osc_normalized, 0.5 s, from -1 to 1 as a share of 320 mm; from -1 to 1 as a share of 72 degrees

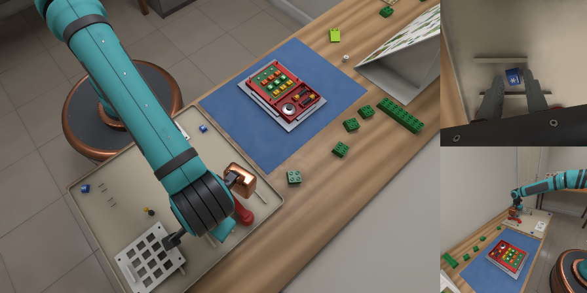R 760 -226 24, 0 0 -100, -100 4 0, 27. Camera 846 -274 646, -27 33 -91, 81 59 -3

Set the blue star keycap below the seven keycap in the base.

[-0.001, 0.001, -0.002, 0.000, -0.006, 0.000, 1.00]
